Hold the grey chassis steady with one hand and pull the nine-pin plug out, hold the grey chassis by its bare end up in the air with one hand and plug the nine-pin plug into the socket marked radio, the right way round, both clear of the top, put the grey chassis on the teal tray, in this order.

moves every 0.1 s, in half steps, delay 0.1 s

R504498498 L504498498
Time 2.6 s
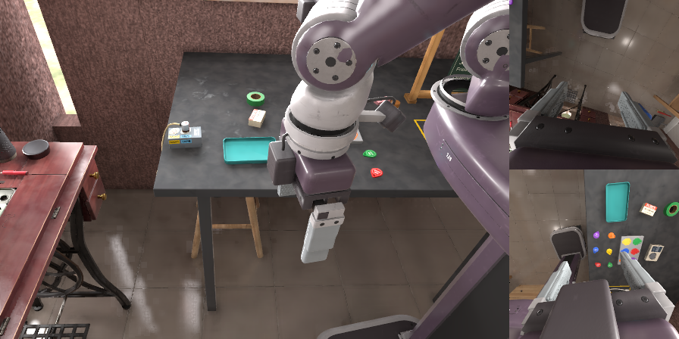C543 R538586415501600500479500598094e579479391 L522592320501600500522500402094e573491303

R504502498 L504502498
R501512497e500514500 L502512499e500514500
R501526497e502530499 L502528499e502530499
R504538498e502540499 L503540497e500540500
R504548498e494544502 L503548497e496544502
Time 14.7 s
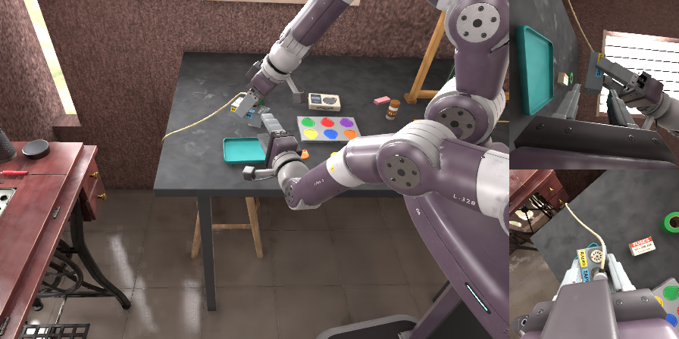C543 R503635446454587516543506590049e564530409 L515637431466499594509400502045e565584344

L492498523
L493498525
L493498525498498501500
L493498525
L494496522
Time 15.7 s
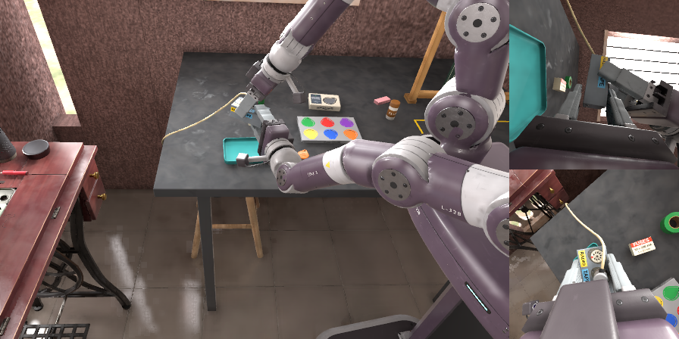C543 R503635446454587516543506590049e564530409 L511637441466499594509400503045e566593347

hold
L503496497501500502460
L503496497501500502460
L504498498500500500464
hold
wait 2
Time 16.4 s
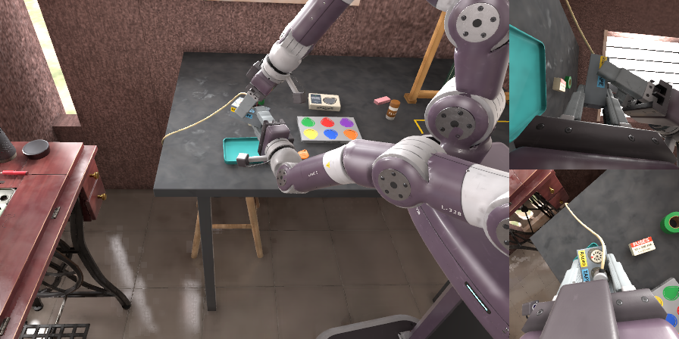C543 R503635446454587516543506590049e564530409 L511637441466499594510401502035e567593347

R502492499500500500512
R502488499
R504484498
R506480498499500498500
R506470499496504495500 L501494497
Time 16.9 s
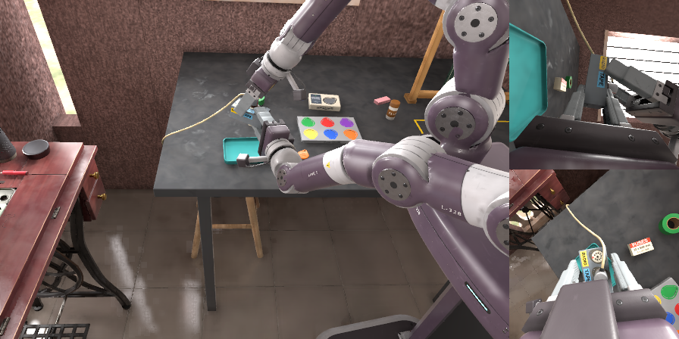C543 R503632446454588516543506590061e564528409 L511638441466499594509400503035e567593347

R508468499494510492500
R509480496490518487500
R509492496485524480500
R513498499482530477500
R518500501478534474500
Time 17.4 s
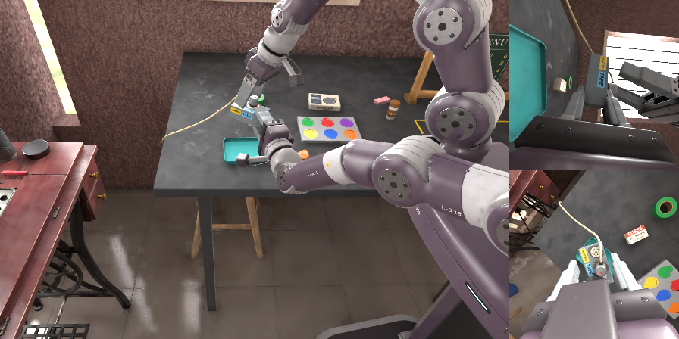C543 R505627446468594513557508582061e562522409 L511637441466499594509400503035e566593347

R519500498476536473500
R516500497475534478500
R510500498480526484500
R508504499487514490500
R506506498
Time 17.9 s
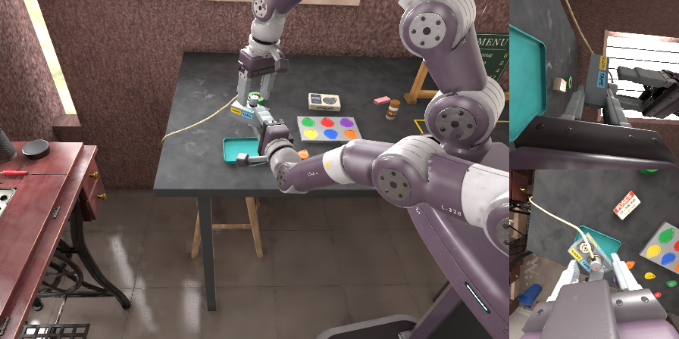C543 R509628446490599499580509560061e557526412 L511637441466499594509400503035e566593347

R501502497500502500500
hold
hold
hold
R504498498500500500460
R504498498500500500460
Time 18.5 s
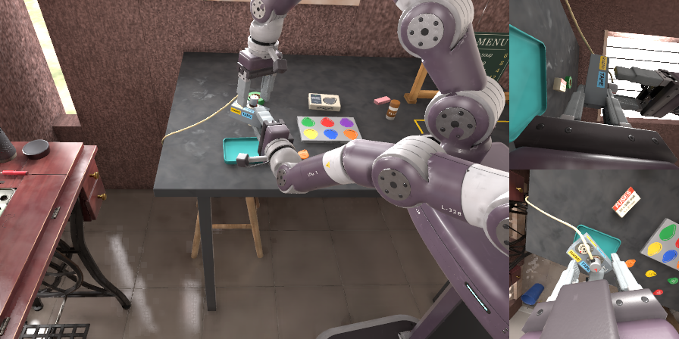C543 R509629446490600498580509559061e556527413 L511637441466499594509400503035e566593347

R504496498500498500460
R502496499500498500472
hold
hold
hold
hold
